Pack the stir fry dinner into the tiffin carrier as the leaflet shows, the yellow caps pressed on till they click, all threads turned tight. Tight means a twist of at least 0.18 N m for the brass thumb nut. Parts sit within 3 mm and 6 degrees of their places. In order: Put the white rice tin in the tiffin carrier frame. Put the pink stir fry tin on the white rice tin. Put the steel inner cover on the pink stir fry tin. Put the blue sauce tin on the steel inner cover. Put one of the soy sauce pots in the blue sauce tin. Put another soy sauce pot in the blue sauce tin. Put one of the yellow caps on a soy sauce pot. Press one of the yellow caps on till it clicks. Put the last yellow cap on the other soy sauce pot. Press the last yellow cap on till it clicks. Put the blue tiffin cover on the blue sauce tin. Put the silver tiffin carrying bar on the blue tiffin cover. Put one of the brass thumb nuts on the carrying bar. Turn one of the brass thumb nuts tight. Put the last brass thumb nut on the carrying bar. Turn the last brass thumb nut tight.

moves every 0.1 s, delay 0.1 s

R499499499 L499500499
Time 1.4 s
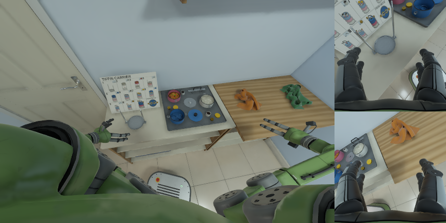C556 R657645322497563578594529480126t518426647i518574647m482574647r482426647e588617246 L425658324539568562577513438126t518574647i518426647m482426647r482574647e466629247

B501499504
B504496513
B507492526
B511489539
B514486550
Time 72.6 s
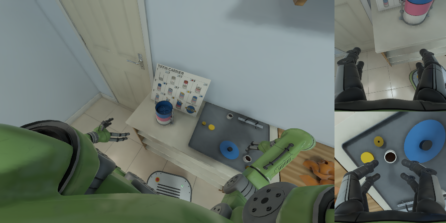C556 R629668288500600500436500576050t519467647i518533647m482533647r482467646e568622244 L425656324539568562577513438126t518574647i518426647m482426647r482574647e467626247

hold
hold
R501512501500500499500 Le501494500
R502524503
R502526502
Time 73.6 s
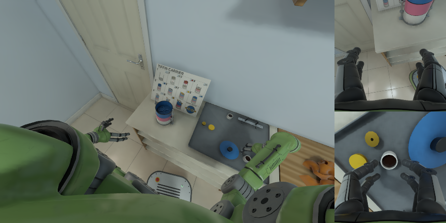C556 R630682290500600500435500576050t519467647i518533647m482533647r482467646e568628245 L425656324539568562577513438126t518574647i518426647m482426647r482574647e467625247

hold
Rt500503500i500497500m500497500r500503500
Rt500505500i500495500m500495500r500505500
Rt500505500i500495500m500495500
Rt500506500i500495500m500495500r500505500
Ri500495500m500495500r500505500
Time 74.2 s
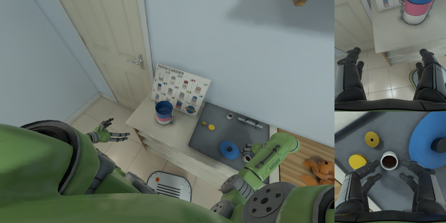C556 R630682290500600500436500576041t519472647i518529647m482529647r482471647e568628244 L425656324539568562577513438126t518574647i518426647m482426647r482574647e467625247

Rt500504499i500495499m500495499r500505499
Rt500507498i500490498m500489498r500510498
Rt500501500i500498500m500499500r500501500
Rm500502501
hold
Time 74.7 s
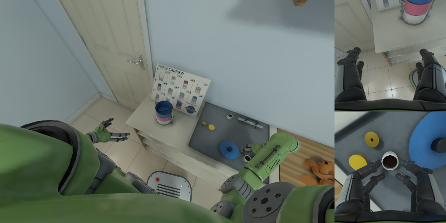C556 R630682290500600500436500576034t519475647i518525647m482520646r482479645e568628244 L425656324539568562577513438126t518574647i518426647m482426647r482574647e467625247

Rt499501500
hold
Rt499502500i500498500
R500497499t500502499
R500486500i500497500
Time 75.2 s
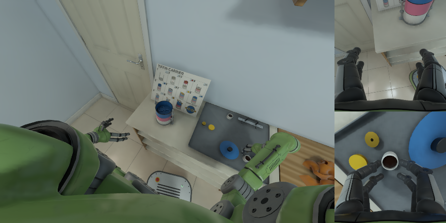C556 R630682290500600500436500576035t518474647i518526647m482524647r482476646e568628245 L425656324539568562577513438126t518574647i518426647m482426647r482574647e467625247

R498474501500499500500i500497499
R494470507500497500500t500502499
R489474514499496500500i500497499
R483480524499494500500t501503499i500497499
R477484534500491500500
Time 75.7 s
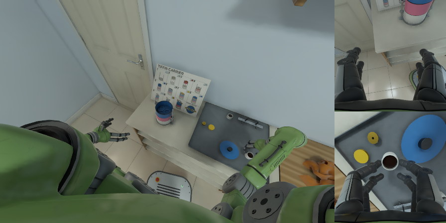C555 R628670293501600500433501574035t518475646i518525647m482524647r482476646e568623246 L425656324539568562577513438126t518574647i518426647m482426647r482574647e467625247

R472485540500489500500i500496499
R468485542499487500500t500503500
R466484542499487500500
R465484542500487500500
R464484541500486500500
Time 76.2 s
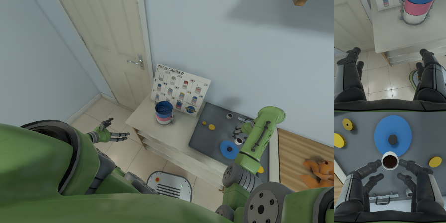C556 R610661316502600498418503557034t519475647i518525647m482524647r482476646e567617257 L425656324539568562577513438126t518574647i518426647m482426647r482574647e467625247

R464482539499486500500
R463481538499486500500i500495499
R462482537500486500500
R460482536500485500500
R458481535499485500500t499503499
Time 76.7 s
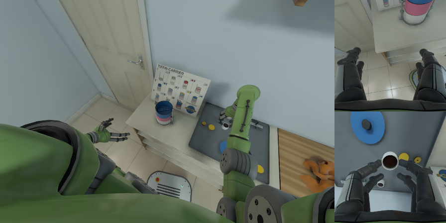C556 R593653336504600497407505535034t519475647i518525647m482524647r482476646e565610268 L425656324539568562577513438126t518574647i518426647m482426647r482574647e467625247

R457480532499484500500
R457480530500484500500i500495499e486476524 Le500501500
R456480528500484500500e484477525
R454479526499484500500
R453480524499483500500
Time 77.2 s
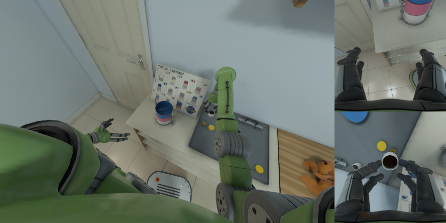C556 R569644354506600496400506506034t518475647i518525647m482524647r482476646e557599282 L425657324539568562577513438126t518574647i518426647m482426647r482574647e467626247

R452479521499482501500t501503499
R450482518499482501500
R448485515498482500500i500494498
R446490512498481500500
R445494509499481501500t500504499
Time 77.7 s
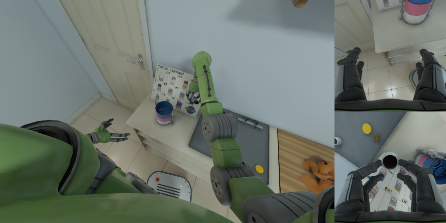C556 R539633366508599493405506469034t519475647i518525646m482524647r482476646e542587296 L425657324539568562577513438126t518574647i518426647m482426647r482574647e467626247

R445497504499481501500i500495499
R445498500498481501500
R446500496498481501500
R449503494498482501500
R455511492498485501500
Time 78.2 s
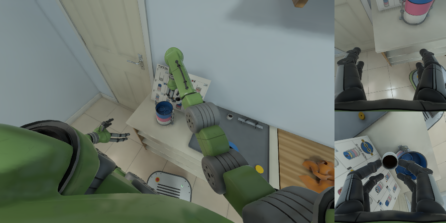C556 R510633367510599492422503437034t519475647i518525646m482524647r482476646e527582300 L426657324539568562577512438126t518574647i518426647m482426647r482574647e467626246

R462521491499487501500
R474530492500491501500
R485533494500495501500t499505499
R494527496500498501500
R499519498
